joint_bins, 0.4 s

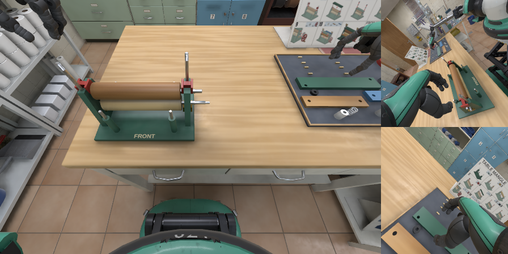R joints 77 84 -56 91 92 -60 -6, 562 -469 110, 2 1 -100, 98 19 2, 62, tips 15 8 124, 24 85 125, 6 85 125, -10 40 66, -22 39 59. L joints 106 74 -64 101 131 -91 -46, 446 262 254, -1 -10 -100, -12 99 -9, 35, tips 15 -22 124, 24 -72 125, 6 -72 125, -10 -40 66, -21 -40 59. Torso joints 158. Base. Head 0 46. Camera 179 0 381, 50 0 -86, 0 -100 0

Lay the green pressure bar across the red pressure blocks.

126 120 123 95 115 138 136 164 128 128 128 128 128 128 128 128 128 128 128 128 128 128 128 128 128 128 128 128 128 128 93 128 128 128 128 128 128 128 128 128 128 128 128 128 128 128 128 128 128 128 128 128
